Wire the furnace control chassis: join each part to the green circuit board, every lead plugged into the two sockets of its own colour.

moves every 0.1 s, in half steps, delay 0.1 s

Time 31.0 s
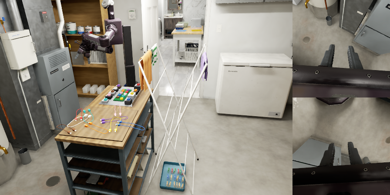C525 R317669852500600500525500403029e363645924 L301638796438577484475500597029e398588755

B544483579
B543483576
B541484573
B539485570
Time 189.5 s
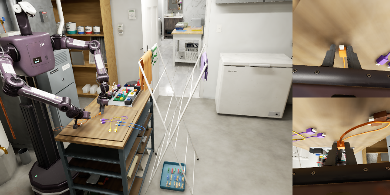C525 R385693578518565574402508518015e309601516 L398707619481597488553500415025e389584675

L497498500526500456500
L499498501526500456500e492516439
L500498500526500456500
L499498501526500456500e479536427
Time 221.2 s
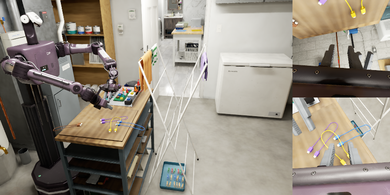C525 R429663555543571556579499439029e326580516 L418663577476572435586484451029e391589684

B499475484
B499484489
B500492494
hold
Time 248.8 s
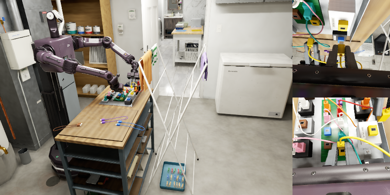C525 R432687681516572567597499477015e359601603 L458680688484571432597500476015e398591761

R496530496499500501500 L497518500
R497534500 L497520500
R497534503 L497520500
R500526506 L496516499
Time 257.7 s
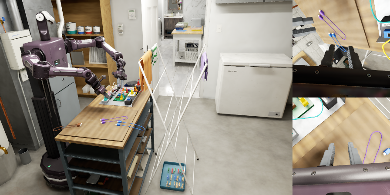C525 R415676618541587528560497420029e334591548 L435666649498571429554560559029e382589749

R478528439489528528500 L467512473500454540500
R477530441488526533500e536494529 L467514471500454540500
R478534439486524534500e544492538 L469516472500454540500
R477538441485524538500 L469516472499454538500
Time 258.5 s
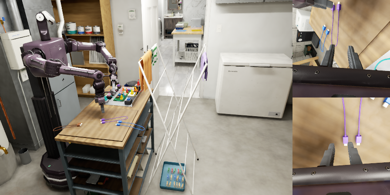C525 R408693594496600500530501404029e349592563 L424674638506571429473569567029e381600749

R491526492 L493508496500494506500
R494508497499500501500
hold
hold
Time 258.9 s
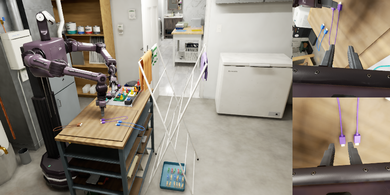C525 R408696593492600498528500404029e351594566 L423675637506571430469568566029e381601748

hold
hold
R494500497
R494502497 L497500497
hold
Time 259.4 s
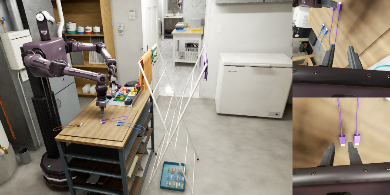C525 R407696593492600498528500404029e351594566 L423675638506571430469568566029e381601748

R496500499
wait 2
R494516497
R494532494
R494540494
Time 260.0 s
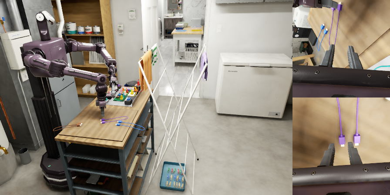C525 R407698593492600498528500404029e351595566 L423675637506571430469568566029e381601748

R494538497
R494530497
R493520499500500500471
R496510499
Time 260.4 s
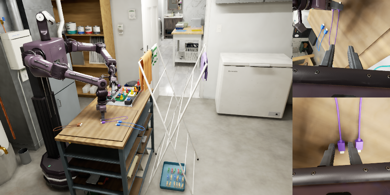C525 R407706592492600498528500404029e351599568 L423675637506571430469568566029e381601748

R496502499
hold
hold
hold
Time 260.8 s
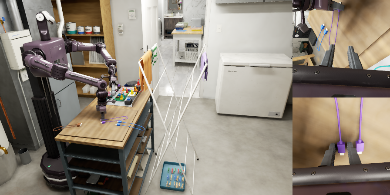C525 R407707592492600498528500404019e351600569 L423675637506571430469568566029e381601748

hold
hold
R496496499
R496474499500498500500
R494446497500494500500
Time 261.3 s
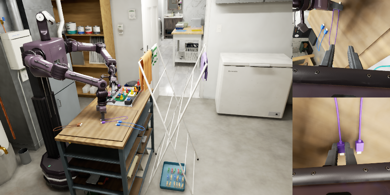C525 R407705592492600498529500404015e351599568 L423675637506571430469568566029e381601748

R493418493501484499500
R491404489501470499500
R489414483501456499500
R486436480503446500500e497440497
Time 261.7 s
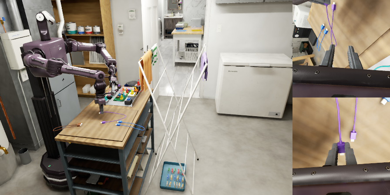C525 R407688591494600497544500410015e349590563 L423675637506571430469568566029e381601748

R487456479503440500500e499448501
R488470477501440499500e500464506
R486486480500440500500e497484500
R487490479499440499500e496496496
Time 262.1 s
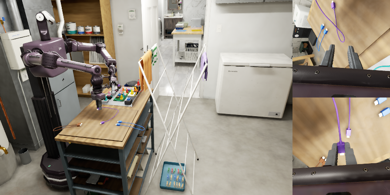C525 R404680586496600496579501439015e345579559 L423675637506571430469568566029e381601748

R486496478499440499500e497496497
R487502479500440500500e499488501
R487504479500440500500e501490504
R488506480499440499500
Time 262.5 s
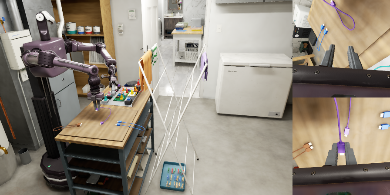C525 R403679582499600494598500480015e342576556 L423675637506571430469568566029e381601748

R487510479499440499500
R488512477497442500500
R488516480497446500500
R489522483497456500500
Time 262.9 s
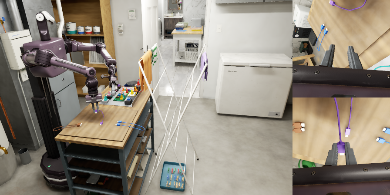C525 R401681577502600493597500525015e339574554 L423675637506571430469568566029e381601748

R489534489
R486548494500500500500
R484562496500510500500
R487568496500512500500
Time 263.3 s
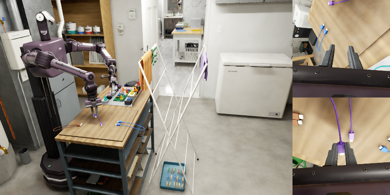C525 R399690576503600492593500537015e339576554 L423675637506571430469568566029e381601748

R489566497499510499500
R489558497500508497500
R491546497501506499500
R494532497500504500527
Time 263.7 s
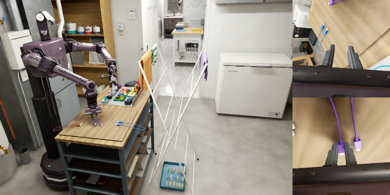C525 R397704575503600492595500530015e342585555 L423675637506571430469568566029e381601748

R497516500
R497504500
hold
hold
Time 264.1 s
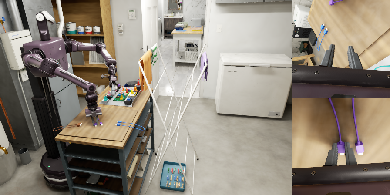C525 R397707575502600492596500529019e343588556 L423675637506571430469568566029e381601748

hold
hold
hold
R496496499
R497480500494500497500
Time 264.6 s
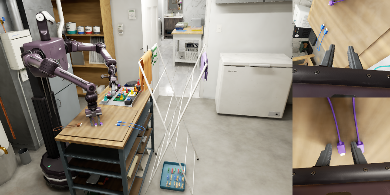C525 R397707575502600492596500529042e343588556 L423675637506571430469568566029e381601748

R494462503483500495500
R493458510469500492500e526488528
R493464513456500488487e541502546
R492476514450500488500
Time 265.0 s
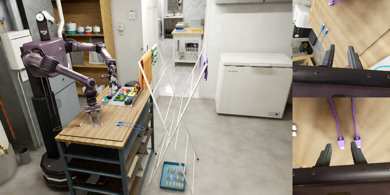C525 R396699577508597475596500529042e344584557 L423675637506571430469568566029e381601748

R492482514449500486500
R493486513452500486500
R493488513456500488500
R493492510463500489500
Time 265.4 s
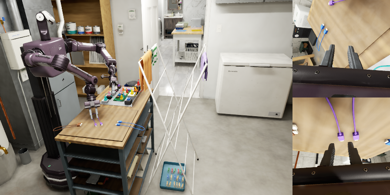C525 R395695580518577439596500529029e357588577 L423675637506571430469568566029e382601748

R496494507474500492500
R496498501487500496500
R496500499496500499500
hold
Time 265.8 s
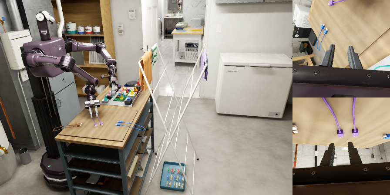C525 R395695581521568430596500529029e360592585 L423675637506571430469568566029e382601748

hold
R498516487500494500500
R501534479500488500500
R501540473500490500500
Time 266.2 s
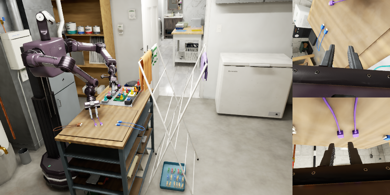C525 R395698579524568431594500533029e359593584 L423675637506571430469568566029e382601748

R504538473500494500500
R504530479
R501522487500498500471
R499510493
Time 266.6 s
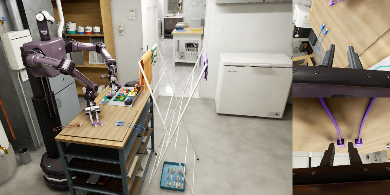C525 R397705575526568432593500536029e359597584 L423675637506571430469568566029e382601748

R497502497
hold
hold
hold
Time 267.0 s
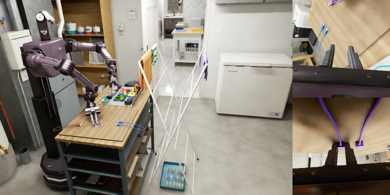C525 R397706575526568432593500536015e359597584 L423675637506571430469568566029e382601748

R496496499
R494482500501498499500 L494502494500494503500
R492468500503496497500 L490504485500488508500
R482464502504494493500 L481508470499478516500
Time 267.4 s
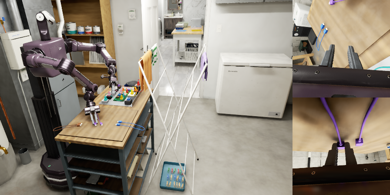C525 R396702575528569433592499538015e358594581 L423676636507571430464567565029e382602747

R472468503504490490500 L476510456497466523500
R467478502504488490500 L473512451497460525500
R469484503504488490500 L475512451497460525500
R470490505504486490500 L477512449496460524500
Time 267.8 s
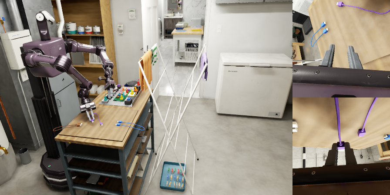C525 R391697576537569438589492544015e357589577 L419678627512571431440561552029e382606744

R469492503504486490500 L475512451496460524500
R469494503506488489500e488500477 L474512449495460526500
R469496503503488489500e486514472 L474512449493460524500
R469498503503486489500e478520468 L474512449493460524500
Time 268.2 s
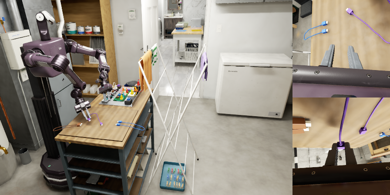C525 R384695577550567445582482554015e353588570 L413681615520571433415547524029e382615734

R469498503503486489500e477522466 L477512449492460523500e497534455
R466500503503488489500e476524465 L475514448492460523500e494534455
R468498505503488486500e476522471 L477510446489460523500
R468500505503486486500e479512479 L477514449489460523500
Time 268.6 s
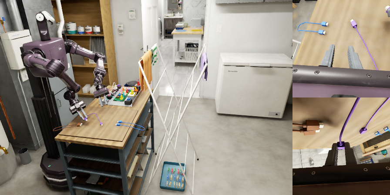C525 R379695577560564451576475560015e349592564 L410683605527571435406533497029e381621726

R468500505501486487500e493504496 L475514451487460521500
R466498506500488486500e511516517 L477514449486460520500
R463500512501488487500e513538527 L478518448486460520500
R466502509501488487500e502546510 L477524449486462520500
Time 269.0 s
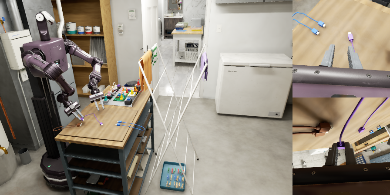C525 R372694578570558459566467567015e346596560 L405687594535569437408515465029e377630716

R470504505501488487500e487534499 L477530452487466519500
R476502502500492489500e494516497 L484530465489474511500
R484502504e504506504 L490530479494484506500
R492500506501498499500e511500514 L496518493
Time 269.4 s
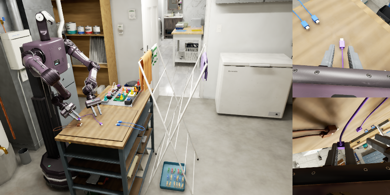C525 R367695579578552464558461571015e341605557 L402694584542568440418500443029e370637704

R496500504500498500500e516498515
hold
hold
L503514486500494500500
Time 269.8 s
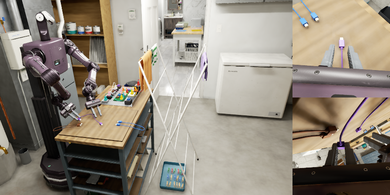C525 R367695579578552465558462572015e341605557 L402695584542568440418500443029e370637704

L508532474499488499500
L510540473499488499500
L511538477
L508530483500498500500
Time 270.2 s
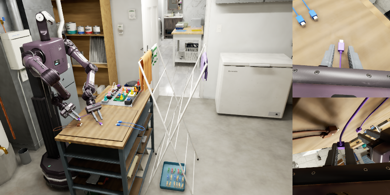C525 R367695579578552465558462572015e341605557 L404701579546568443422500437029e367638698

L506522489500498500471
L503512494
hold
hold
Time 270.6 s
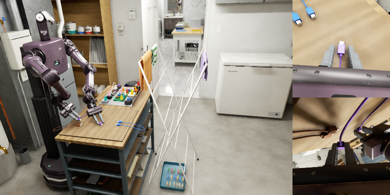C525 R367695579578552465558462572015e341605557 L406705577547568443423500436027e365639693

hold
hold
R496496501 L497496500
R497484503e510480507 L496480501501502499500
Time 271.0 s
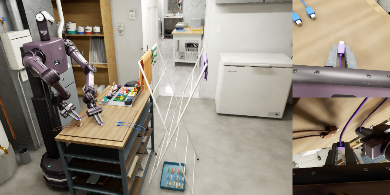C525 R367695579578552465558462572015e341605557 L406705578547568443423500436015e365639693

R499468504503502500500e507464499 L497460506503506500500
R506456508504504501500e507446496 L500438520507514499500
R516450518507504504500e510438498 L499424535513524496500
R526452528511506506500e508434500 L501422554518536490500e546464556
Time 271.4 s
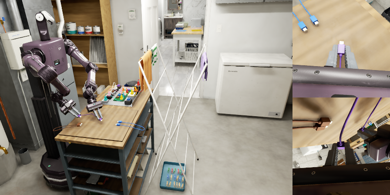C525 R369686581576554465560460569015e340595553 L406693582542570442417504445015e371636700

R530458535516508507500e501440499 L499426566522548486500
R533468541518510510500e499460499 L501436571524554484500
R534478542518510510500e496486496 L498450571522556483500
R533484541520510508500e496498496 L499458569518558481500
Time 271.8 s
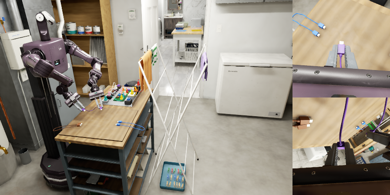C525 R377679589570564467568457559015e337588550 L406679597528575441404522482015e380625714

R534486542521508507500e501496501 L499468569515558481500
R536486541521508507500 L498470568513558479500
R534488542521508507500 L496474567511558477500
R533490541523508508500 L498476565508558477500
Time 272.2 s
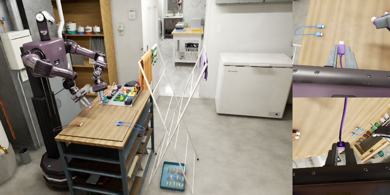C525 R384677597564572472574453549015e337588550 L406673611516578439409535521015e383618725

R534490539524510507500 L499478564507558476500
R533492541524510507500 L499482561504556473500
R533494541524508507500 L498486559503556475500
R533494541526508508500 L498486559500556475500
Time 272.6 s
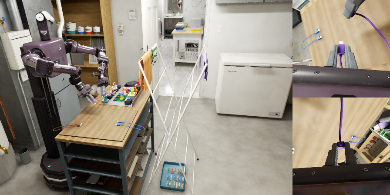C525 R393675608557580483580450533015e339586552 L406668627503579439438550561015e383609740

R532492539526508508500 L499486558498556473500
R532492539526508508500 L498490557497554472500
R532494539526508508500 L498490557495554470500
R532494539524508510500 L499492555494554469500
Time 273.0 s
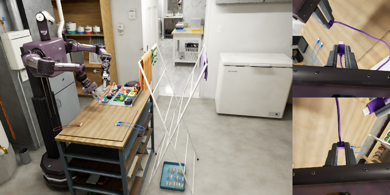C525 R400674616551586494585451520015e340587553 L406666638495578438474559576015e381605748

R530492541527510510500 L498492554494554469500
R530492541527510510500 L498494554493554468500e489476528
R530492541527508510500 L498496551491552469500e485478530
R532492539527508510500 L498496551490552468500e485482527
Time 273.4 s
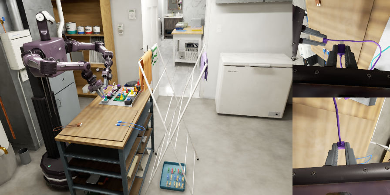C525 R407672625544590507590456505015e342588555 L406664650488577437521564574015e377600757

R530494541527508510500 L498498551488552466500e488484524
R530492541528508511500 L499498550488550466500
R530492541528508511500 L498498548488550466500
R530490541528508511500 L496498547487550465500
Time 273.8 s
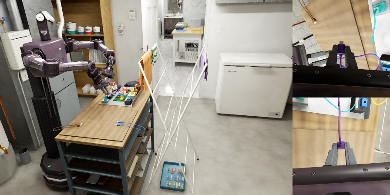C525 R415670635537590524593465490015e345591558 L406664662483575437562558553015e372596764

R527490541528508511500 L498500545487550465500
R527492541528508511500 L498502545487548465500
R529490542530508512500 L498502545485548463500
R526490542530506512500 L498504545484548462500
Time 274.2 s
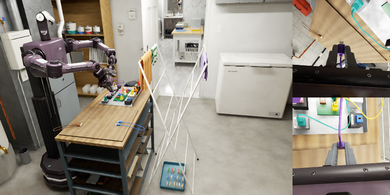C525 R422668646529586543595479477015e348596563 L406664674479574436591538514015e367593770

R526488542531506511500 L498504542484546462500
R524488541530506512500 L498504540485544463500
R524488535528506511500 L498504534487542465500
R517492528523504508500 L496504527490534470500
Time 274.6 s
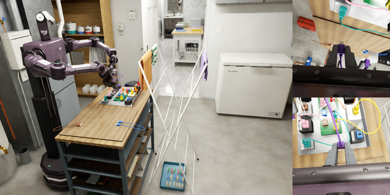C525 R428666654523578558595493471015e350600567 L406665682478573435598514483015e363592774

R510494518516502507500 L497504517493522479500
R503496508509502503500 L496502507497512489500
R497496503
R496498499
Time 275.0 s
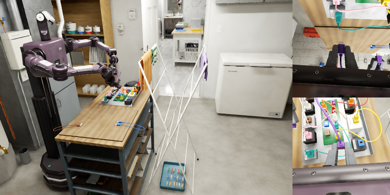C525 R431665658522573565595500469015e352602570 L406666685479573435595500469015e361591775

hold
hold
B500505501
B501514502
